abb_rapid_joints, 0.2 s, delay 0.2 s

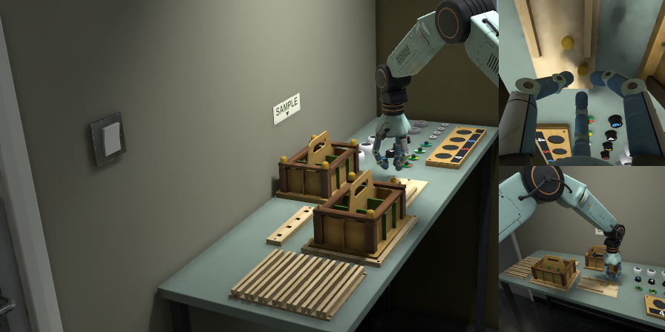R joints 41 45 78 7 51 -9, 431 -395 64, 0 1 -100, 80 -60 -1, 26, tips 0 -21 146, 18 10 147, -18 10 147. Torso joints 272. Base. Camera 14 1422 772, 40 -85 -35, -91 -40 -8
MoveAbsJ [41.3,44.6,78.5,7.0,51.4,-8.7], vmax, fine, tool0;
g_MoveTo 25.7;
Set_thumb [0.0,-21.0,146.5];
Set_index [17.9,10.4,146.6];
Set_middle [-18.2,10.1,146.9];
Set_torso [271.9];
Set_base [0.0,0.0,0.0];

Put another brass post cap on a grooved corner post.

MoveAbsJ [41.2,46.6,78.4,7.1,49.1,-8.9], vmax, fine, tool0;
Set_thumb [0.0,-21.1,146.5];
Set_index [18.0,10.6,146.5];
Set_middle [-17.6,10.3,146.7];
Set_base [0.0,0.1,0.0];
